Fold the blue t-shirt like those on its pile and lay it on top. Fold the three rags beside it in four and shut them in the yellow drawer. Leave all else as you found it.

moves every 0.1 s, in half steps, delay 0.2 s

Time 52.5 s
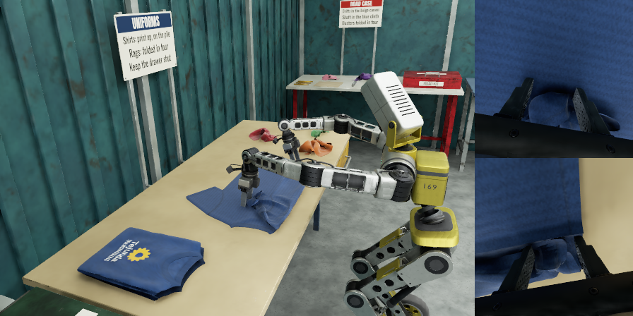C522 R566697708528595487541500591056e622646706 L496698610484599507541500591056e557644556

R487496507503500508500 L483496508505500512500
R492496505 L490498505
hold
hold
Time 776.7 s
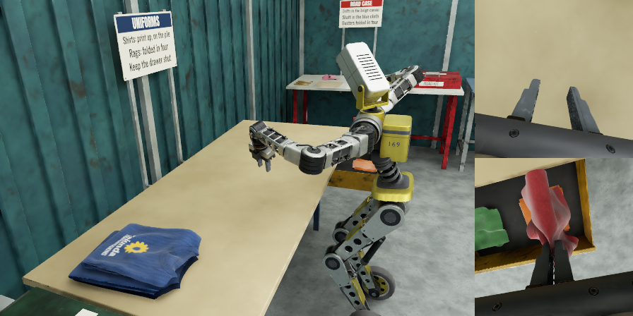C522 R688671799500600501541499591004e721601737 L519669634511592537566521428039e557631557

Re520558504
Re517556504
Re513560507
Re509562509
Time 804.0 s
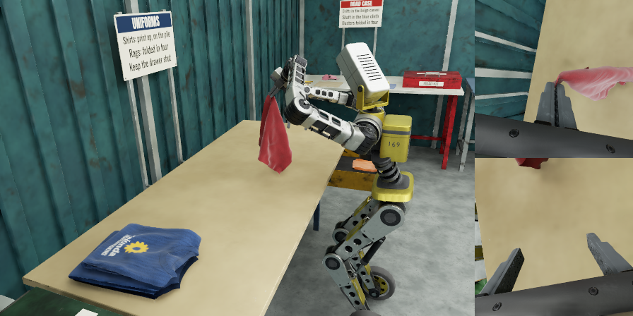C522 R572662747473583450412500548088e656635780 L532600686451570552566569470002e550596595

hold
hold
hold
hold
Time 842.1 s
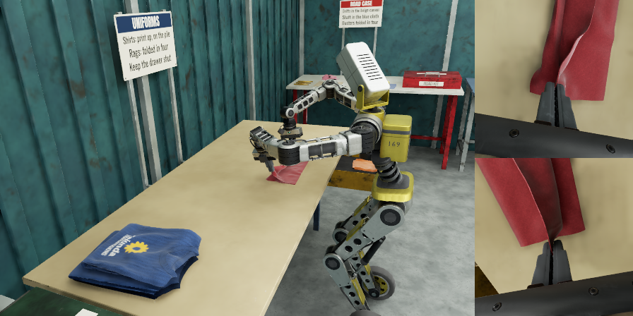C522 R567690732517598492414519548001e620614766 L531689671529593523587484453002e541636591

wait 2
R504484500500498502500 L510484495502498502500
R506470499499496506500 L517468490506496503500
R508462497499496510500 L521460488508496503500e507478465
R508462497499496510500e525474506 L521460488508496503500
R508464497501496508500e522472504 L521460488508496503500
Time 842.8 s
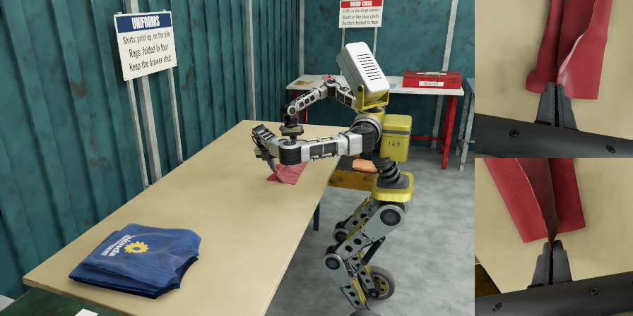C522 R568685732513599492412515546001e624611767 L534683669527592527588488455002e542634586

R508464495499496508500 L521460488508496503500
R508464497499496508500 L521462488506496503500
R508462499499496508500 L521462490508496503500
R508464497501496508500 L521462488508496503500
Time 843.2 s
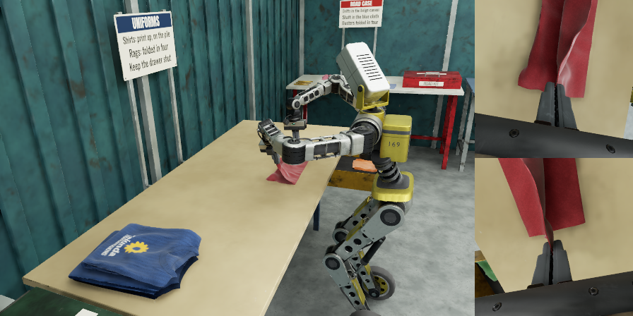C522 R570677731506599492410509543001e629607768 L538675666523591533590493457002e544630579

R506462497501496510500 L519460488508496503500
R502456498503496514500 L512454495509498509500
R498448502506498518500 L500448500510498517500
R494442503508500521500e530474499 L494444503508500521500
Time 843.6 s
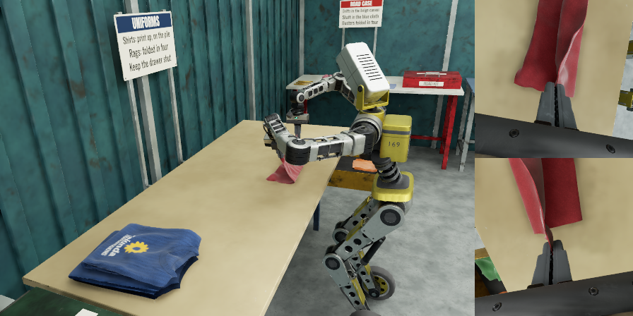C522 R571668730498600493409501540001e634604770 L542666664518590540591500459002e547628573

R494442503510500521500e530472497 L494442503508500521500
R494444503510500521500e528476497 L496442502508500521500
R494444503510500521500 L494442503510500521500
R494442503510500523500 L494442503510500521500
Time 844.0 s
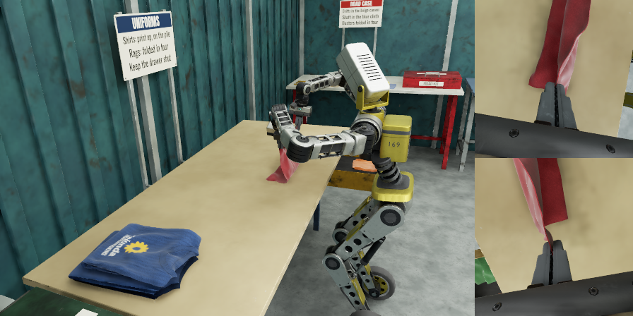C522 R570656731483599500410484540001e641599769 L541653665504589546590517460002e548623571

R492442503508500521500 L492444505510500521500
R485446508508500519500 L483448508508500519500
R473452513508500517500 L473452513508500515500
R467456513508500515500 L467454515508500515500
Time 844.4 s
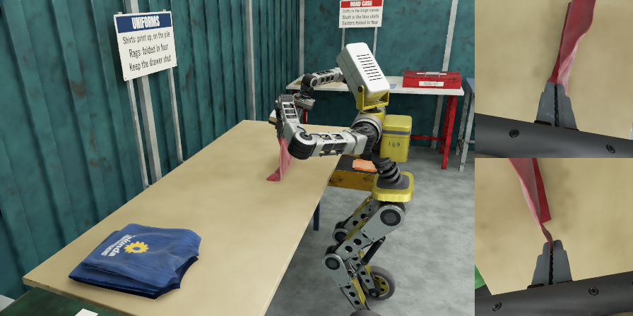C522 R568643732468594507413468538001e645596769 L539641666490585552586533462002e549620570

R467456513508500515500e501482490 L467454515508500517500e499480510
R467454513508500517500 L469454513508500517500e499482510
R467454513506500518500 L469454513508500515500e499484510
R467452513506500518500 L467456513508500515500
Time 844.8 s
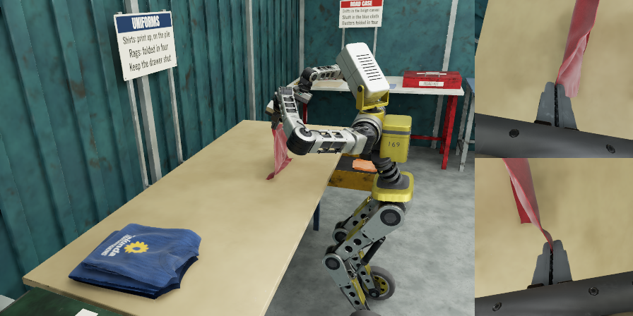C522 R561634735457589512418456536001e645592767 L532631669481580556581545464002e549616572

R467456515508500517500 L467456515506500516500
R465468516507500513500 L465466516505500514500
R463478516505500510500 L463478516505500510500
R459484516503500508500 L461486516503500508500
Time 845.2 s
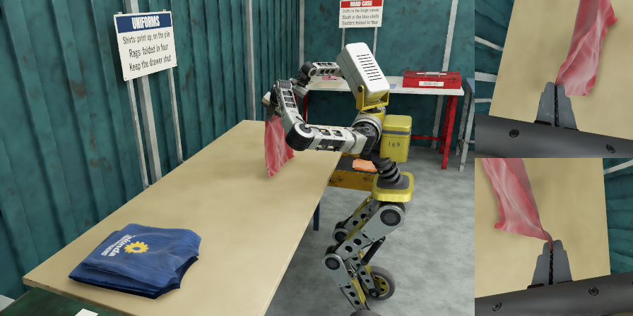C522 R554625738447583516424445534001e644591766 L525622672472575560576555466002e548613575

R461486516503500508500 L462486518503500508500
R462486518503500508500 L462486518503500508500
R463486516503500508500e485494491 L463486516505500506500
R477490508 L477490510502500504500
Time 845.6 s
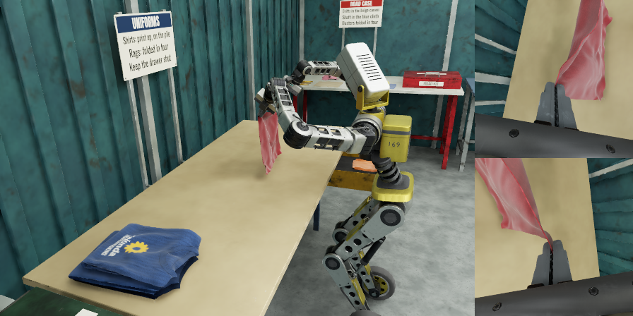C522 R546621742443580518427440532001e640591765 L517619676469572562573560467002e547613579

hold
hold
hold
hold
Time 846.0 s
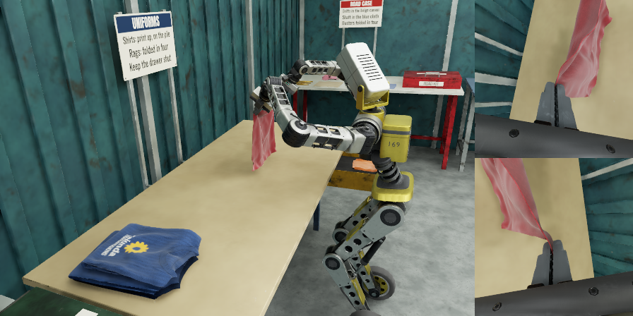C522 R543620743441579518428439532001e639590764 L514618677468571562572561467002e546613581

hold
hold
hold
hold
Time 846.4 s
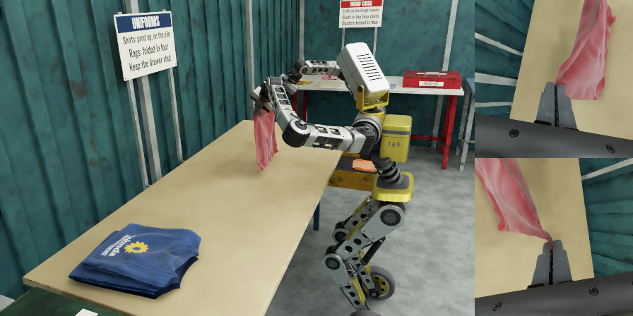C522 R543620743441579518428439532001e639590764 L514618677467571562572561467002e546613581

hold
hold
hold
hold
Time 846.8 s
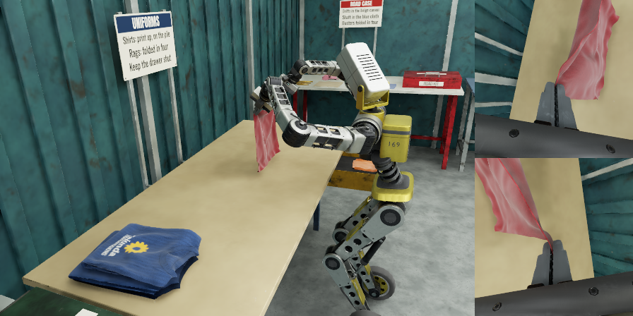C522 R543620743441579518428439532001e639590764 L514618677468571562572561467002e546613581

hold
hold
hold
hold
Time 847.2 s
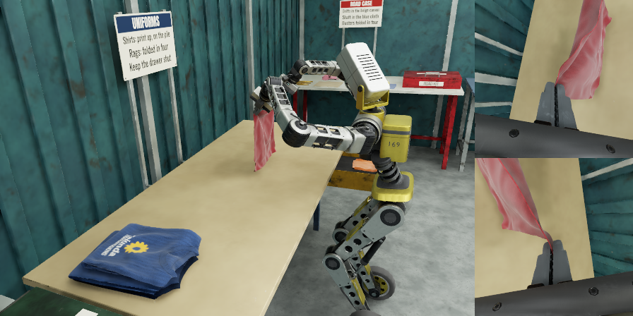C522 R543620743441579518428439532001e639590764 L514618677468571562572561468002e546613581

hold
hold
hold
hold
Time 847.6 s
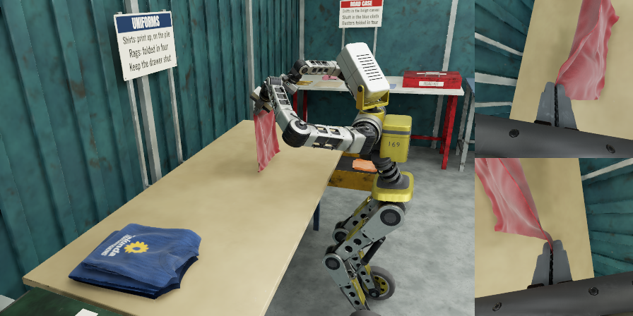C522 R543620743441579518428439532001e639590764 L514618677468571562572561468002e546613581

hold
hold
hold
hold
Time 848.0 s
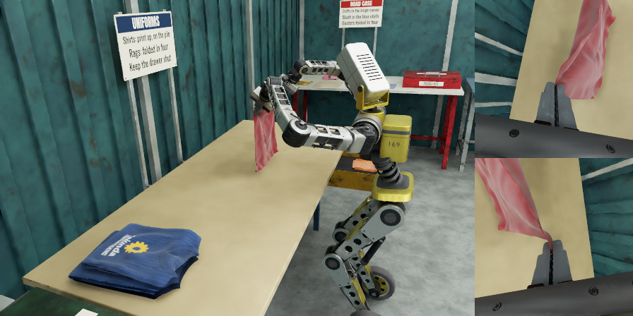C522 R543620743441579518428439532001e639590764 L514618677468571562572561467002e546613581

hold
R512500497 L510500495
R523500492500500498500 L521502490
R529500489 L527500485500498498500
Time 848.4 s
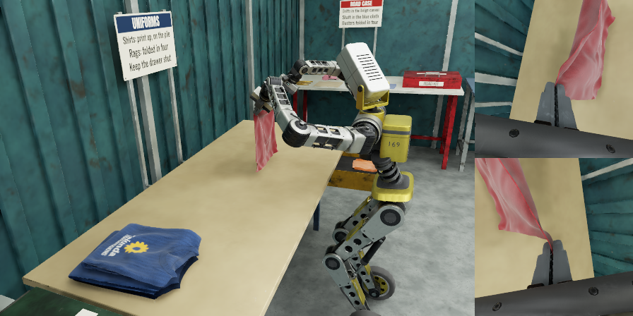C522 R543620743441579518428439532001e639590764 L514618677468571562572561467002e546613580

R527500487500500498500 L527500485
R529500487 L527500487
R531500487 L529500487e510494481
R533500487498500498500 L533500487500500498500
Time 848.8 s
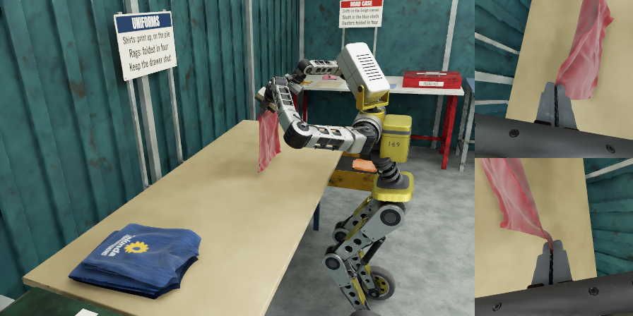C522 R550620740442580518427440532001e643590765 L520618674468572562573560468002e548613577

R531500485 L533500487
R531500487 L531500485
R531500487e520494502 L531500487
R533500487500500498500 L533500487
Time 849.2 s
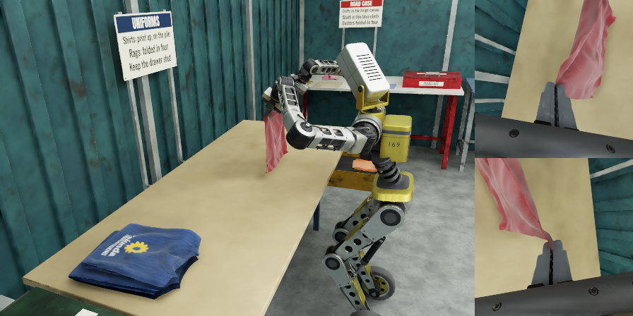C522 R556620737443580517427441533001e647591766 L527618671468572562574560468002e550612573

R533500487 L533500487500500498500
R531500487 L531500485
R531500485 L531500487498502498500
R533500485500500498500 L531500487
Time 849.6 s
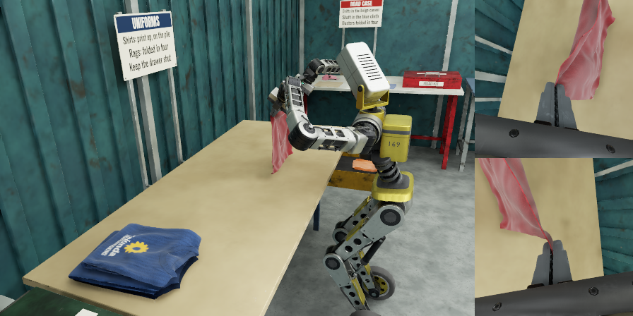C522 R563620734444581517426441533001e651590767 L534618668469572562574559468002e551612570

R531500487 L531500487
R531500487 L531500485500500498500
R531500487 L533500487
R531500487500500498500e520496498 L533500487
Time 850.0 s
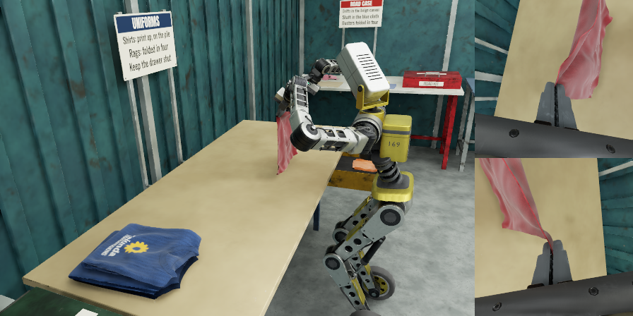C522 R570620731444581517426442533001e655590768 L541618665470573561574558467002e553612567

R531500487 L531500487
R529502487498500498500 L527502487500500498500
R525504489498500498500 L525506489498500496500
R521506492500500496500 L523506492
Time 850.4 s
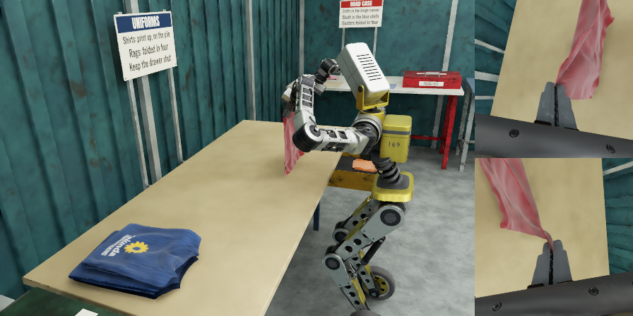C522 R577620728445582517425443533001e658590768 L547618662470573561575558467002e554612565

R521506490500500496500 L521506490498500498500
R523506490 L521506490500500496500e509496489
R521508492498500498500 L521508492500500496500
R516514494 L516514494
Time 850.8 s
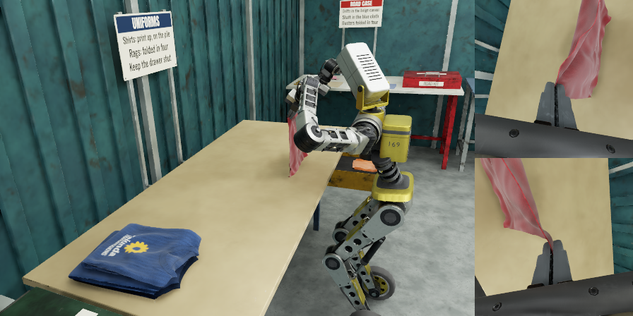C522 R582622726447583516424445533001e660591768 L552620660472575560576555466002e555612563

R506522495498500496500 L508522497498500498500
R502526498 L502524498
R500526500 L500524500500500496500
R494524503500500498500 L494524503
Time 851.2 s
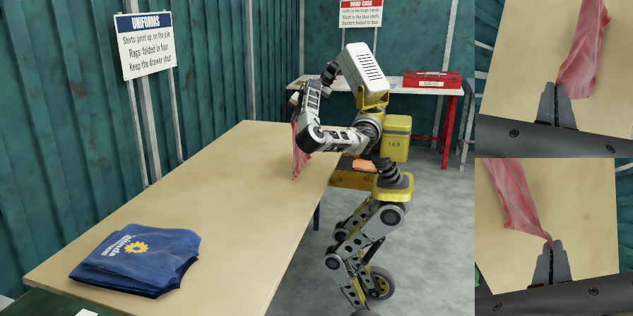C522 R584626725449584515423447534001e660592769 L554624659473576560577554466002e556613562

R486520505 L486522505498500498500
R488512505500500498500 L488514505
hold
hold
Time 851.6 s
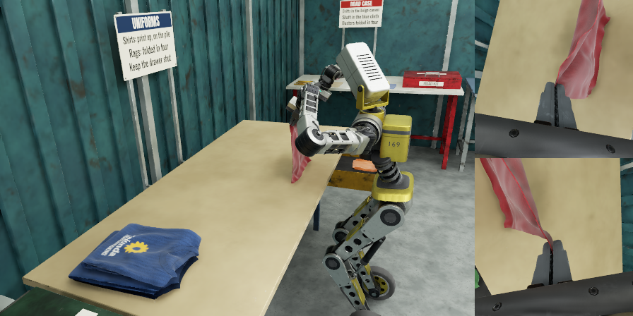C522 R582630726450585515422448534001e659593769 L552628660475577559578552465002e555615562

hold
hold
R492508503 L492508503500500498500
R484516506498500498500e494500501 L484516504500500496500
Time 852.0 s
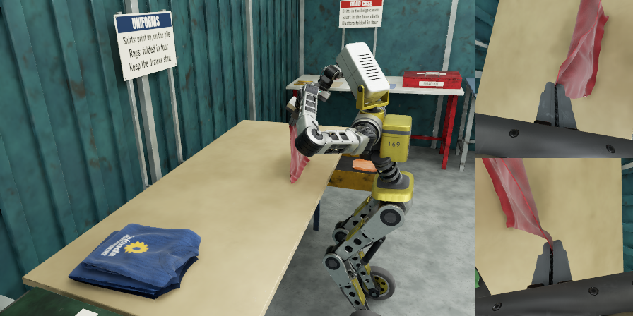C522 R582630726450585515422448534001e659593769 L553628660474577559578552466002e555615562

R479520508 L480520506500500496500
R479520508498500498500 L481520508500500496500
R479522508498500496500 L479522510500500496500
R477524510497500494500 L475522511498500496500
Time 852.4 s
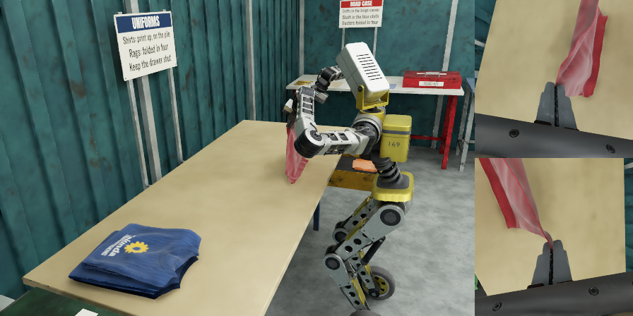C522 R578634727451586514421450535001e657594770 L549632661477578558579550465002e555617562

R475524511497500494500 L475524511497500494500
R475522511498500496500 L477522510497500494500
R475522511498500496500 L477522510497500494500
R477522510497500494500 L475522511
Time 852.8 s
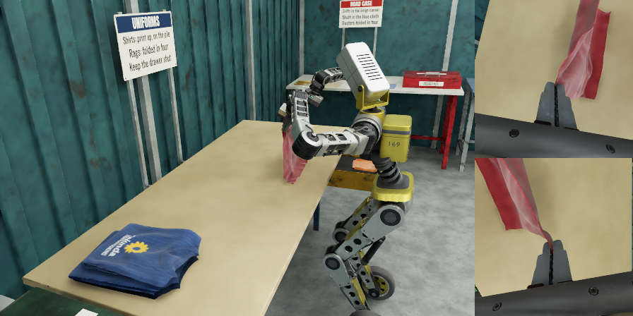C522 R573639730455588512419454536001e652595770 L544637663480580557581546464002e553619564

R477522510497500494500 L475524511497500494500
R475522511497500494500 L475522511497500494500
R475522511497500494500 L475522511497500494500
R475522511499500494500e480500496 L477522510497500494500e493502511
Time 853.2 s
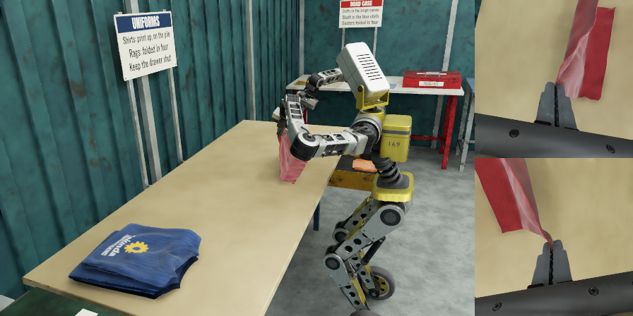C522 R568644732459590510417458537001e648597770 L538642666483581556583542464002e551621567

R475522511499500494500e479500494 L477522510497500494500e493500511
R475522511498500496500e480504496 L475522511497500494500
R477524510495500494500 L475522511497500494500
R477522510497500494500 L477522510497500494500
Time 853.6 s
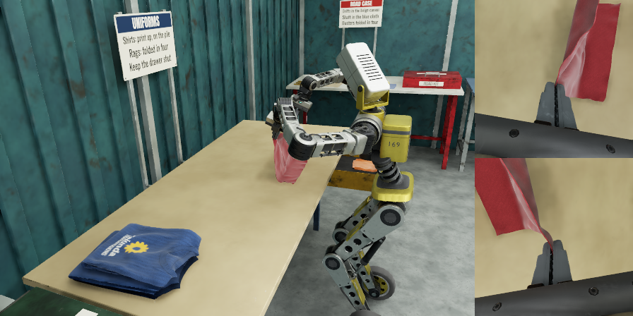C522 R562649734462592509416462537001e643597769 L533647668487583554585538463002e549622570

R477522510497500494500 L477522510497500494500
R475522511497500494500 L477522510497500494500
R475522511497500494500 L475522511497500494500
R477522510497500494500 L475522511499498494500
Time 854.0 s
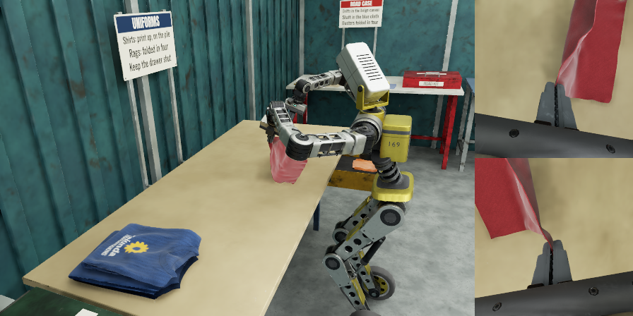C522 R557654737467594507414467538001e638599769 L528652670491585552586533462002e547623573

R477522510497500494500 L477522510497500494500
R477522510497500494500 L477522510497500494500
R475522511497500494500 L477522512497500494500
R475522511497500494500 L475524511497500494500
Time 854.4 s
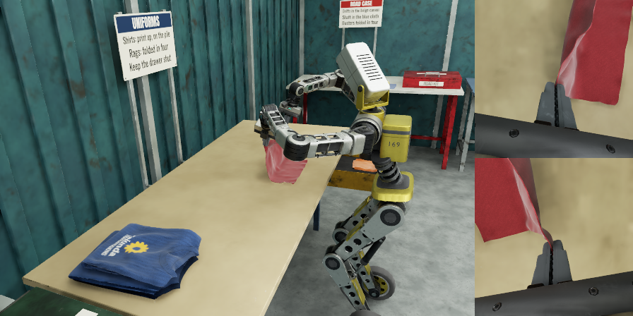C522 R552659739471595505412471539001e633601768 L523656673495586551588528461002e545625577

R477522510497500494500 L475522511497500494500
R477522510497500494500e475506488 L475522511497498494500
R477522510497500494500 L477522510497500494500
R477520510497500494500 L479520508497500494500
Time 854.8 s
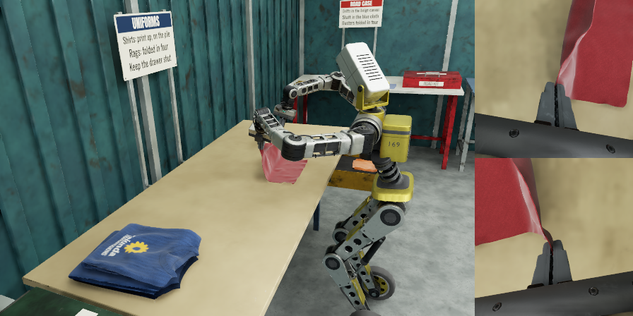C522 R547664741475597503411476539001e627604766 L517661675498587549589524461002e543627582

R486512505 L486512505
R496504500500500498500
hold
hold
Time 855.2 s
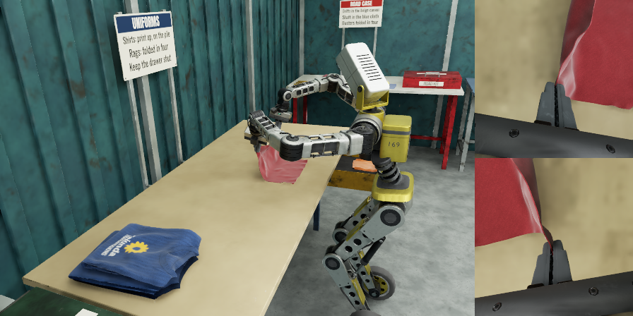C522 R543666742478597502411479540001e624605765 L514664676501588548590521461002e543629585

R500500502
hold
hold
hold
hold
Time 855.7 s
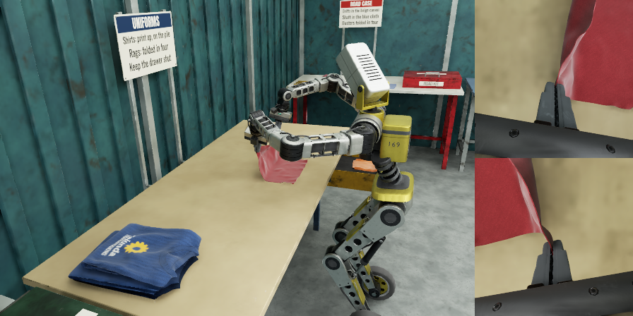C522 R543666743478598502411479540001e624605765 L514664676500588548590521461002e543629585

hold
R510504495 L510504497
R519508492 L521508492498500500500
R525508489 L527510489
R525508489502500498500 L525508489e506496481
R525510489 L525508489
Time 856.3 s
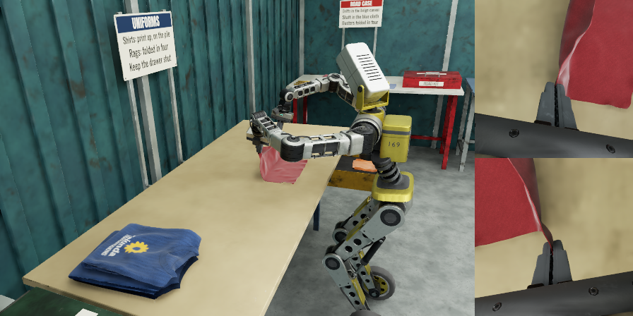C522 R547668741478597502411479539001e626605766 L518665675500588547590521461002e543629582

R525510491 L525508489498500500500
R523510492 L525510489
R523510490500500498500 L525510489498500500500
R525510489502500498500e510492503 L525510487
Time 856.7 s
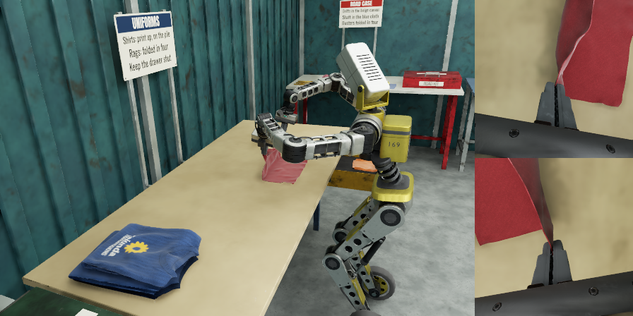C522 R552670739479598503410479539001e629605768 L523667673500588547589521460002e544629579

R527510489 L529510487
R527510487 L529510487498500500500
R527512487 L529510489
R527510489 L529510487
